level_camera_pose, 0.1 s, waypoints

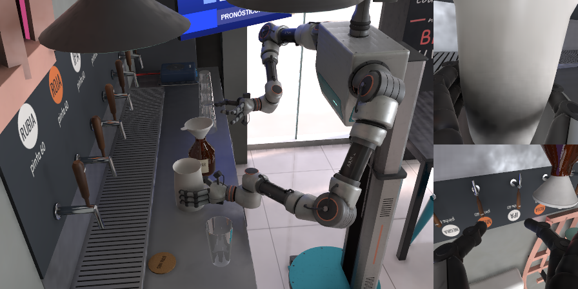R -12 807 1608, -93 -10 -35, 35 0 -94, 54, tips 0 -37 145, 23 103 129, 0 35 147, -23 102 129. L -141 937 1219, -96 0 26, 26 0 96, 100, tips 0 61 145, 23 -56 147, 0 -57 147, -23 -57 147. Base. Camera 1008, -2 53 85, 100 4 0
R497702652407490465535500406054t500500500i500500500m500500500r500500500 L465734555404500526526500596100t500500500i500500500m500500500r500500500 B500500500

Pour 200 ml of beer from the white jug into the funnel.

Rm500499500 L465734555403500525525501597086t500468499i500517500m500517500r500517500
